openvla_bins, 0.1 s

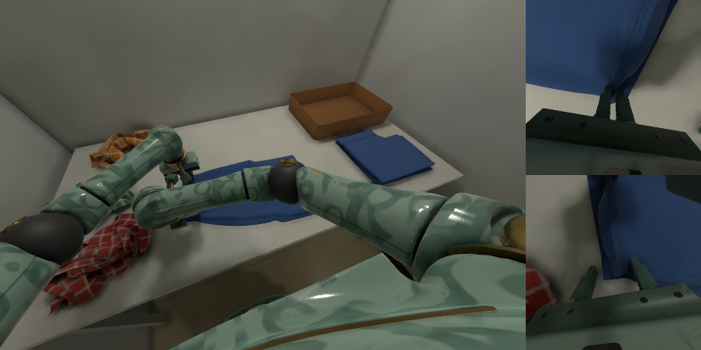R -246 129 571, -9 29 95, 94 -29 18, 60. L -275 11 655, -5 48 87, -94 27 -20, 10. Base. Head -20 52. Camera 548, 0 -62 -78

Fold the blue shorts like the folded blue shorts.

128 128 128 128 128 128 138 128 128 128 128 128 128 13 128 128 128 128 128
